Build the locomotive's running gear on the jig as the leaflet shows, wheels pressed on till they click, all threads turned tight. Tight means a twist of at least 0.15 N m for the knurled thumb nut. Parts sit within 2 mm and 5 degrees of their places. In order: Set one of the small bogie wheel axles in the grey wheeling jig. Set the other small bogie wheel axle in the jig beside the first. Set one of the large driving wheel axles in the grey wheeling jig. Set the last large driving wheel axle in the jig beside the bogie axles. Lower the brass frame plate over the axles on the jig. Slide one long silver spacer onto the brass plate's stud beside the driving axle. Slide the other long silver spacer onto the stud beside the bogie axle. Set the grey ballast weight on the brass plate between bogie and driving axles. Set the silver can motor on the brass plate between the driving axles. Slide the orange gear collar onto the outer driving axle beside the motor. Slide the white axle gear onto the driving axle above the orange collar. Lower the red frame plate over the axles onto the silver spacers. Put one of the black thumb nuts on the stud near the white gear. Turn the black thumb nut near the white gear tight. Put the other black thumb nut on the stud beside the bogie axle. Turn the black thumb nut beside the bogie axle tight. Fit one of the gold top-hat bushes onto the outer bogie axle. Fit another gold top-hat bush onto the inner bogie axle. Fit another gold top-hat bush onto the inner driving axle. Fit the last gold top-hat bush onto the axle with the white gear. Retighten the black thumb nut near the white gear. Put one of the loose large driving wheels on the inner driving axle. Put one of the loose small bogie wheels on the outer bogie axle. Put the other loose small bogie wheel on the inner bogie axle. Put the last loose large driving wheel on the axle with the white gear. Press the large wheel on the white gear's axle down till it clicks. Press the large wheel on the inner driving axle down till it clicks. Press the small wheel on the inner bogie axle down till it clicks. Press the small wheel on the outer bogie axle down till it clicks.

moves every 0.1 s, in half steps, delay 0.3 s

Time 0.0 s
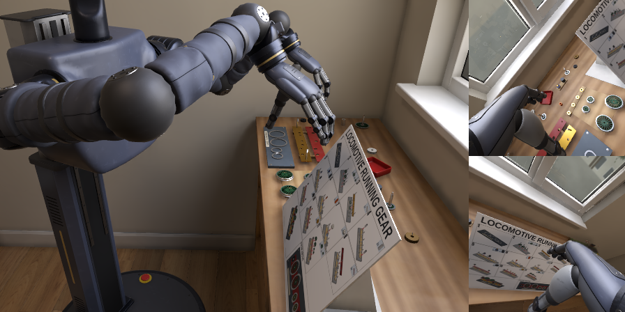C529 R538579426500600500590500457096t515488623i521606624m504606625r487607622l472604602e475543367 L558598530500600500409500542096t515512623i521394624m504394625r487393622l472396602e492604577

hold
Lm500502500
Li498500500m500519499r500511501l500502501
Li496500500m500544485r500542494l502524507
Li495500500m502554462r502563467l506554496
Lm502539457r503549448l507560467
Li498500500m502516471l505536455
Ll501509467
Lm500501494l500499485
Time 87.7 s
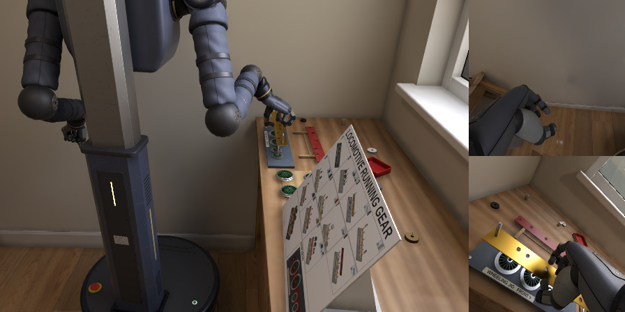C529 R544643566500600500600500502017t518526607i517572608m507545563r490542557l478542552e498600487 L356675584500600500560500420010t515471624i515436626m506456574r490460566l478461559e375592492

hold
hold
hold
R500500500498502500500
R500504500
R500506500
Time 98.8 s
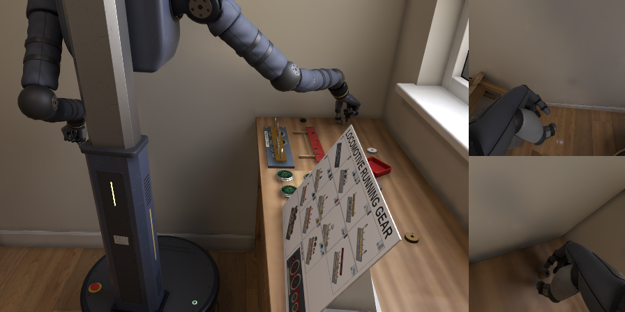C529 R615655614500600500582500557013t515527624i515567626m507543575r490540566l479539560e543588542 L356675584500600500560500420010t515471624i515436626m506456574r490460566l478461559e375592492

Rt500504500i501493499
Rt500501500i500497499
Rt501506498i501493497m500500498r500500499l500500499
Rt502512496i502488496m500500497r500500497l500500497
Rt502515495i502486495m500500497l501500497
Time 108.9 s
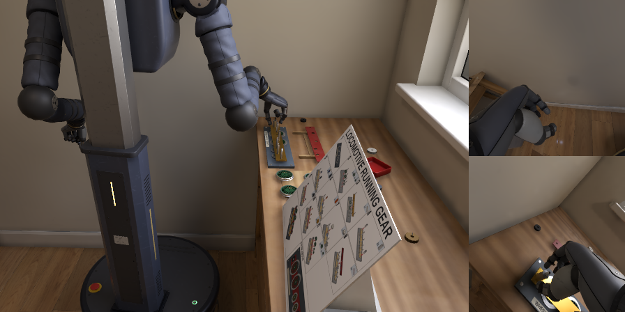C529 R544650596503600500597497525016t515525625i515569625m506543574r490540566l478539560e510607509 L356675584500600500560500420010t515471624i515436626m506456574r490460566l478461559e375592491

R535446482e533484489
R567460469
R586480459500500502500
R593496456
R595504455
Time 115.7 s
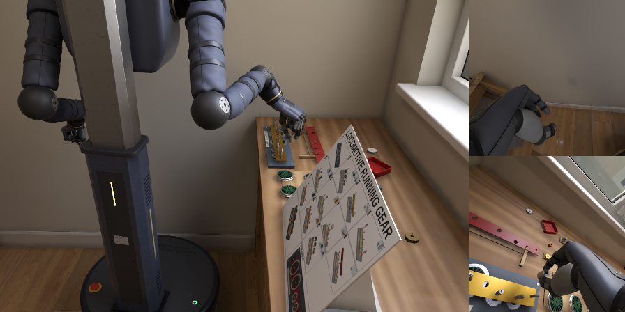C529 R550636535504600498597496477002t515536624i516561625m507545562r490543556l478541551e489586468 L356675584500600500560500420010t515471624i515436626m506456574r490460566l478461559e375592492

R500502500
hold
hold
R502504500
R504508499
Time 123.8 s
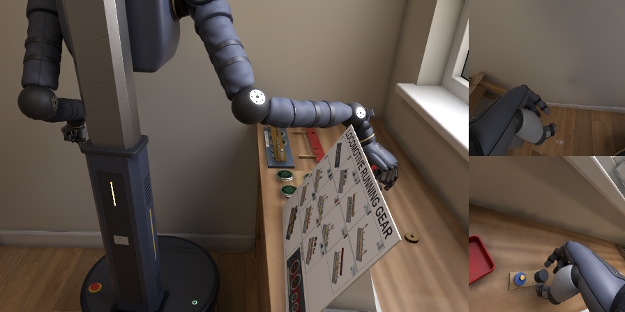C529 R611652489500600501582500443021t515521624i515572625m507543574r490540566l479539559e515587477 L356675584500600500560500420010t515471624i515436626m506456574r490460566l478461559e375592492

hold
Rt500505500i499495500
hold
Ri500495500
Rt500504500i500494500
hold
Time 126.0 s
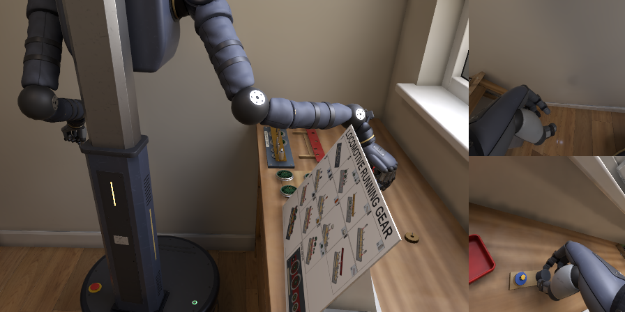C529 R611652489500600501582500443009t515529624i516562625m507544565r491541558l479541552e515587477 L356675584500600500560500420010t515471624i515436626m506456574r490460566l478461559e375592492

R459440542500486500500r499501499l500501499e475484474
R442458560500482500500r500501499
R433478573500482500500t501513496
R429490575500482500500
R428496577500482502500
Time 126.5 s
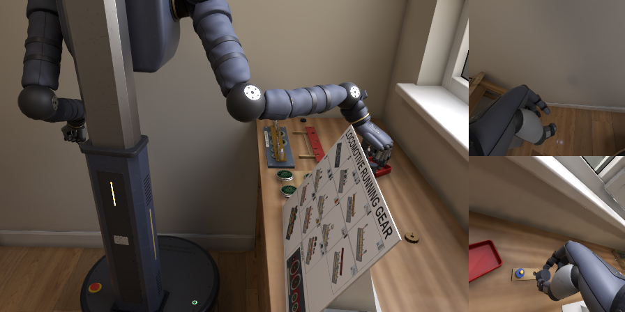C529 R605637495501600500586500448009t516529624i515562625m507545563r490542556l478542551e512582471 L356675584500600500560500420010t515471624i515436626m506456574r490460566l478461559e375592492

R430498578500482502500e478508499
R430496576500482500500e482508500
R429496575500482500500e483510504
R428496577501482502500e486514509
R428496577501484502500e489514512
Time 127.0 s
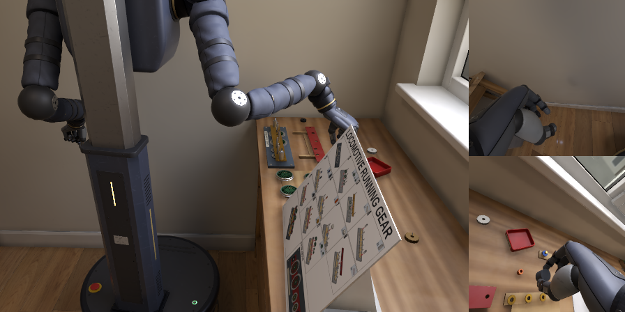C529 R586634516501600500593499464009t516529624i515562625m507545563r490543556l478542551e503585470 L356675584500600500560500420010t515471624i515436626m506456574r490460566l478461559e375592492

R430496576500484500500e494516515
R430496576500482500500e498520518
R429496575500482502500e499524522
R429498575501482502500e502524527
R430504576502482500500e503526532
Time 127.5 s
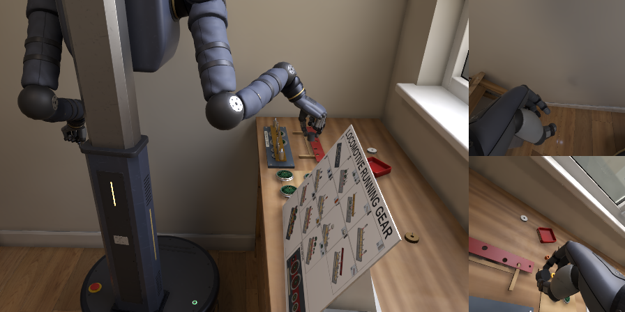C529 R566633537501600500598499479009t516529624i515562625m507545563r490543556l478542551e499588472 L356675584500600500560500420010t515471624i515436626m506456574r490460566l478461559e375592492

R436518571500482500500e501526531
R447534557500484500500
R470548532
R491556510
R500546500
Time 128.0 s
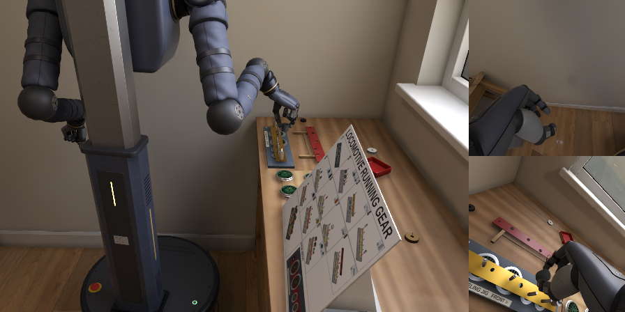C529 R548636557501600500600499496009t516529624i515562625m507545563r490543556l478542551e499595480 L356675584500600500560500420010t515471624i515436626m506456574r490460566l478461559e375592491

R500528498500498502500
R500512498
R500504498500500500500
hold
R500498500
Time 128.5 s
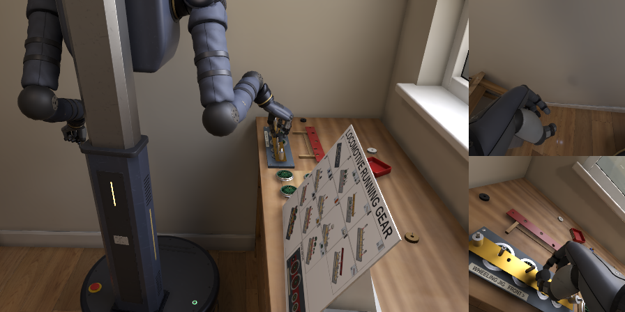C529 R545647560500600500600500499009t516529624i515562625m507545563r490543556l478542551e496598482 L356675584500600500560500420010t515471624i515436626m506456574r490460566l478461559e375592491

R500498500
R498502500500500498500
R498506500
R498508500500500498500e502498499
R498508501
hold
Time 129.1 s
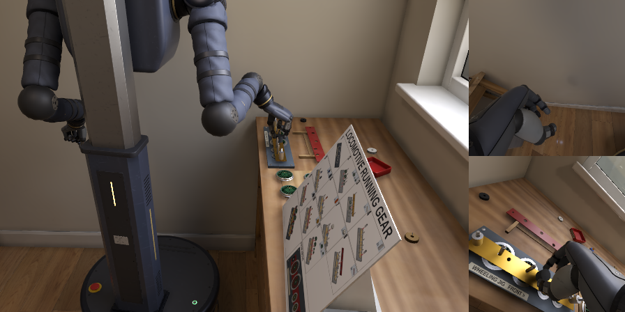C529 R545648560501600500600499499009t516529624i515562625m507545563r490543556l478542551e496598482 L356675584500600500560500420010t515471624i515436626m506456574r490460566l478461559e375592491

hold
R500500500
R500502500
R500504500
R500504500
R500504500
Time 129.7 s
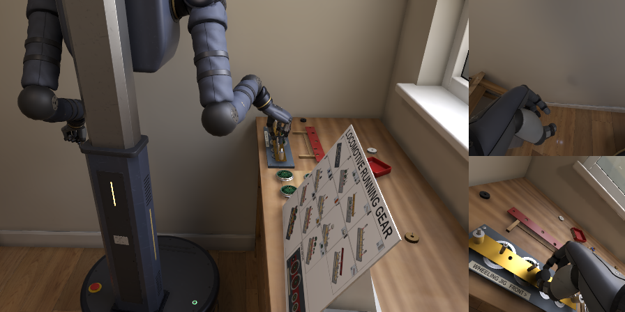C529 R545649560502600500600498499009t516529624i515562625m507545563r490543556l478542551e496598482 L356675584500600500560500420010t515471624i515436626m506456574r490460566l478461559e375592491

R500504500
hold
hold
R500500500498500500500t500509498i501490497
Rt500503499i500497499
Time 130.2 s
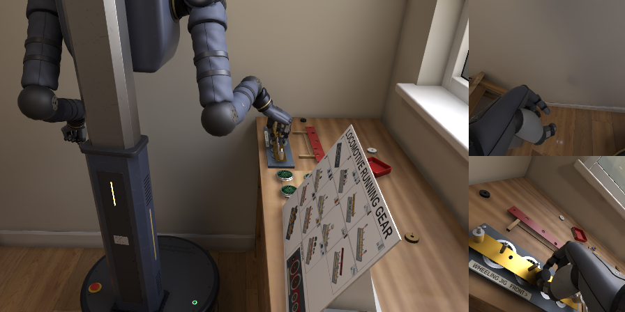C529 R545650560502600500600498499009t516530624i515563625m507545563r490543556l478542551e496598482 L356675584500600500560500420010t515471624i515436626m506456574r490460566l478461559e375592491

Rt500499500i500501500
Rt500498500i500502500
Rt500497500i500503500
Rt500496500i500505500m500500501
Rt500494500i500507500m500499505r500498503l500500503
Rt500496500m500498507r500498506l501498505
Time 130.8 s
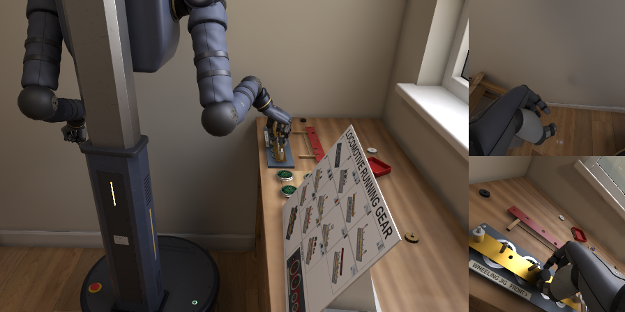C529 R545650560502600499600498499012t515527624i515565626m507545563r490543556l478542551e496598482 L356675584500600500560500420010t515471624i515436626m506456574r490460566l478461559e375592491

Rm499499507r500499505l501498506
Rm499500506l500499503
Rr500500502l500500502
Rr500500502l500500502
Rr500500502
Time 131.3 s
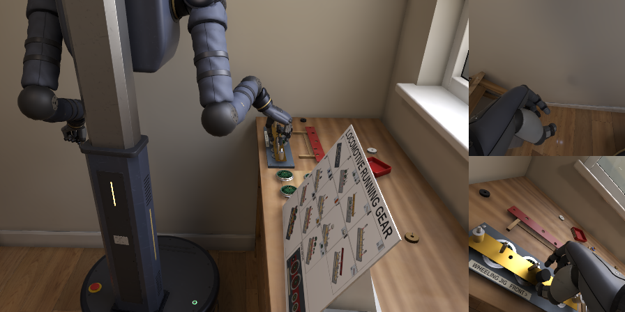C529 R545650560502600499600498499021t515522624i515572626m506543571r490541561l479540556e496598482 L356675584500600500560500420010t515471624i515436626m506456574r490460566l478461559e375592491

Rm500501501r500500502
Rr500500502l500499501
R500498500
R500488500r500500501l501499501
R500474500
R498452500
R505440495e516492494
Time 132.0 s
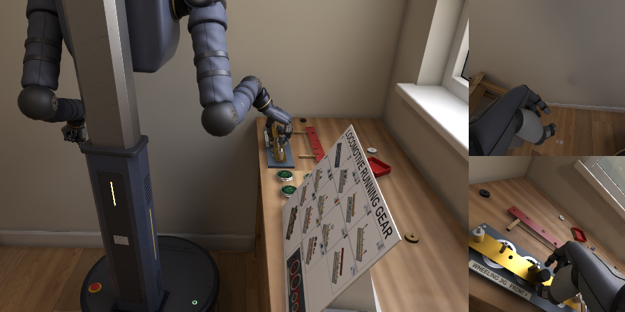C529 R545650560502600499600498499022t515522624i515573626m506544574r490541565l478539559e496598482 L356675584500600500560500420010t515471624i515436626m506456574r490460566l478461559e375592491

R532446479500504500500e524484485
R561460461500508500500e527478480
R578480449500508500500e524474475
R587494445500508500500e523472475
R588500443500508500500e522474478
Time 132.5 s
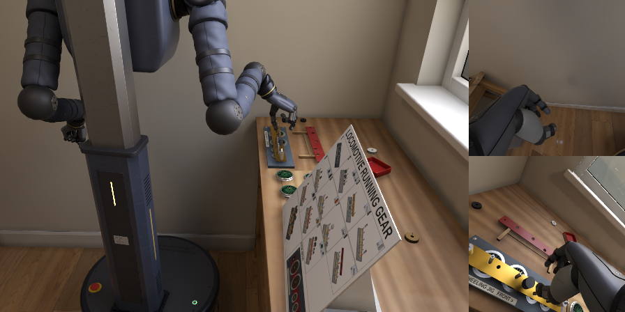C529 R549637557502600500600498497022t515522624i515573626m506544574r490540566l479539560e499596480 L356675584500600500560500420010t515471624i515436626m506456574r490460566l478461559e375592491

R588502443500508500500e521476480
R586504440500508500500e520478484
R585504438500508500500e522478487
R582504433500508500500e520478486
R578502430500508500500e517478488
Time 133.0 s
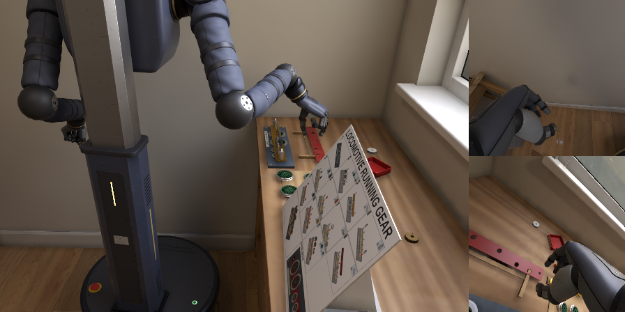C529 R573636541501600500599499489022t515522624i515573626m506544574r490540566l479539560e505589474 L356675584500600500560500420010t515471624i515436626m506456574r490460566l478461559e375592491

R573504427500508500500e515478487
R570504424500508498500e515478487
R565506419500508498500
R559510415500508500500e502498500
R554520418500508500500e499514512
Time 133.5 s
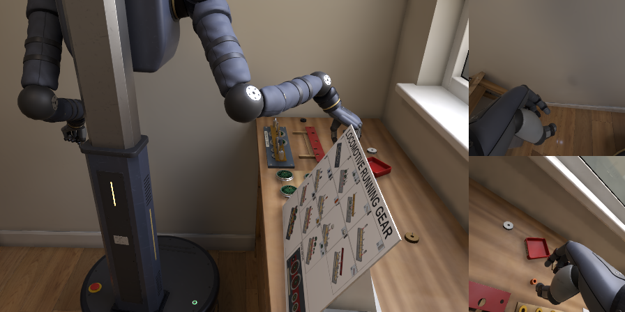C529 R594637522500600500598500482022t515522624i515573626m506544574r490540566l479539560e511583471 L356675584500600500560500420010t515471624i515436626m506456574r490460566l478461559e375592491

R545530433500508500500
R526536459
R510534484499504498500
R500520498
hold
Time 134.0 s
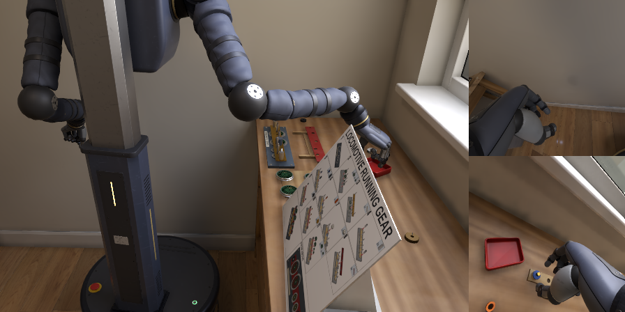C529 R609642502500600501597501475022t515522624i515573626m506544574r490540566l479539560e513582471 L356675584500600500560500420010t515471624i515436626m506456574r490460566l478461559e375592492

R500498502500500500500
hold
hold
R504508501
R506516501
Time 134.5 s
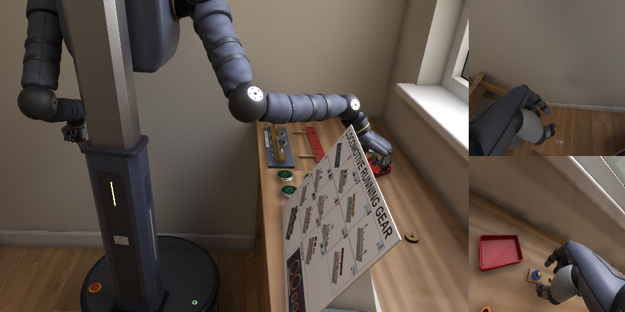C529 R609646501500600500596500474022t515522624i515573626m506544574r490540566l479539560e513584473 L356675584500600500560500420010t515471624i515436626m506456574r490460566l478461559e375592491

R506528501
R504538501
R502534500
R500522500
R498510500
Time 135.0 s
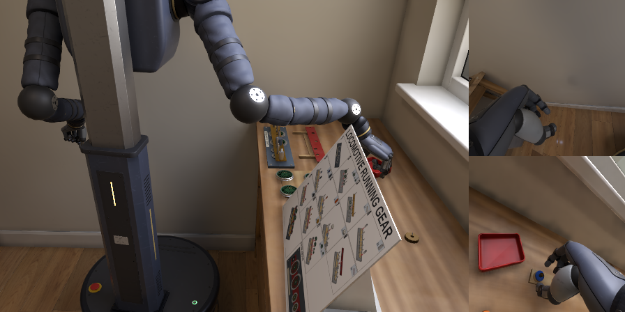C529 R611651501500600500596500474022t515522624i515573626m506544574r490540566l479539560e514585475 L356675584500600500560500420010t515471624i515436626m506456574r490460566l478461559e375592491

R498504500
hold
hold
Rt500503500i500495500
Rt500504500i500494500
Ri500494500
